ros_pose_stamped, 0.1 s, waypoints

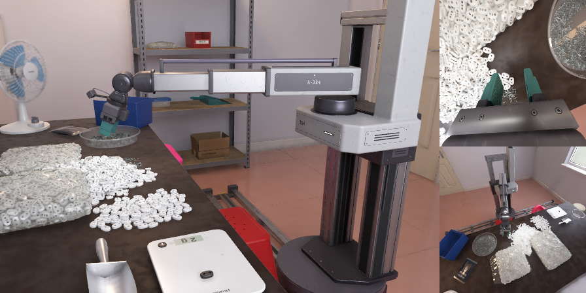R 819 -241 820, 34 -17 -93, -43 -90 0, 42. Base. Camera 902 1098 1150, -34 -90 -29, -94 35 0
pose: {position: {x: 0.8187, y: -0.2406, z: 0.8204}, orientation: {x: 0.957, y: -0.218, z: 0.188, w: 0.045}}
gripper: {position: 0.0416}
base: {forward: 0.0000, left: 0.0000, turn_left: 0.000}

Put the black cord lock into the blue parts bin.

pose: {position: {x: 0.8195, y: -0.1366, z: 0.8205}, orientation: {x: 0.976, y: -0.100, z: 0.191, w: 0.018}}
base: {forward: 0.0000, left: 0.0004, turn_left: 0.000}
